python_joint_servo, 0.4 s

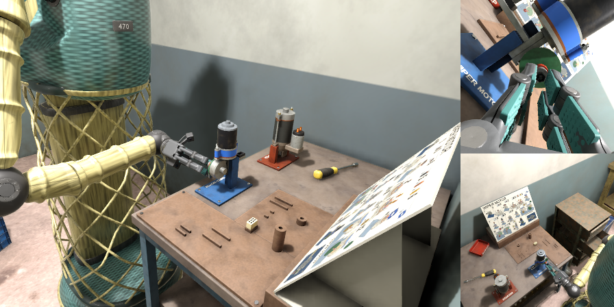R joints 27 23 79 116 -68 100 51, 441 86 65, 100 1 0, 1 -76 65, 14. Torso joints 820. Base. Camera 1003 -466 490, -57 69 -43, 75 66 6
arm.servo_j([0.466, 0.394, 1.373, 2.017, -1.182, 1.751, 0.896])
arm.gripper.move(0.014)
torso.move(0.820)
base.move(0.000, 0.000, 0.000)

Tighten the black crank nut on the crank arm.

arm.servo_j([0.480, 0.367, 1.382, 2.040, -1.169, 1.765, 0.850])
